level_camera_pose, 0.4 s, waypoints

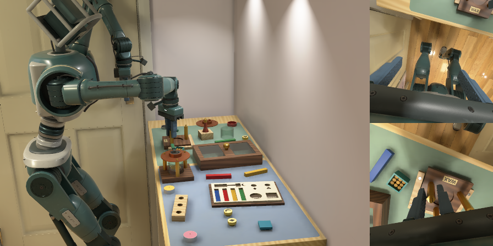R -75 672 1786, -1 100 0, -64 0 77, 23. L -265 533 1911, 0 100 0, 13 0 -99, 110. Base. Camera 1594, -1 33 94, 100 3 0
R481668696499600500436500577023 L434633728500600500513500401110 B500500500

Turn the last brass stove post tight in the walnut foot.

R481668696499600500419500559014
